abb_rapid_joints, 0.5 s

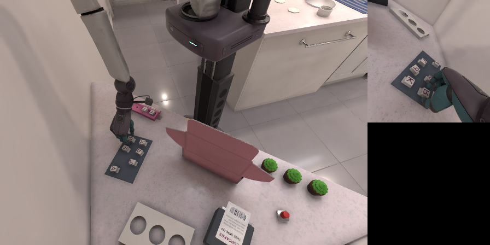R joints 27 83 19 104 -32 -28 -33, 460 39 31, 0 0 -100, 80 60 0, 15, tips 15 26 124, 15 68 125, 6 43 74, -10 40 66, -21 39 59. Torso joints 930. Base. Camera 513 475 693, -36 -44 -82, -78 63 1
MoveAbsJ [27.1,83.0,18.5,104.3,-32.0,-28.1,-33.2], vmax, fine, tool0;
g_MoveTo 15.1;
Set_thumb [14.9,25.7,124.4];
Set_index [15.5,68.3,125.4];
Set_middle [6.1,43.3,73.9];
Set_ring [-10.0,40.3,65.6];
Set_little [-21.4,38.9,59.3];
Set_torso [930.2];
Set_base [0.0,0.0,0.0];

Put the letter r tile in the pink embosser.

MoveAbsJ [26.8,84.3,18.3,103.2,-32.2,-28.4,-33.3], vmax, fine, tool0;
g_MoveTo 11.0;
Set_thumb [14.9,30.7,124.4];
Set_index [15.5,63.3,125.4];
Set_middle [5.8,43.4,73.4];
Set_ring [-10.0,40.4,65.8];
Set_little [-21.1,38.9,59.3];
